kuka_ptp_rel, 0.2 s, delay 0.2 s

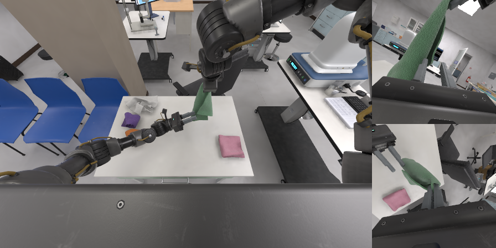R joints 121 7 -116 114 -70 -10 106, 555 -94 1176, 53 -8 -85, 85 0 53, 3. L joints 35 21 -77 75 12 42 64, 515 -41 1000, 21 -93 31, -95 -12 28, 31. Torso joints 861. Base. Camera 120 0 1542, 53 0 -85, 0 -100 0

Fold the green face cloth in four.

R: PTP_REL {A1 -0.10, A2 0.00, A3 -0.06, A4 -0.01, A5 0.04, A6 -0.11, A7 0.00}
R: GRIP(0.0)
L: PTP_REL {A1 1.05, A2 -1.35, A3 -1.38, A4 -0.83, A5 1.46, A6 -0.89, A7 1.00}
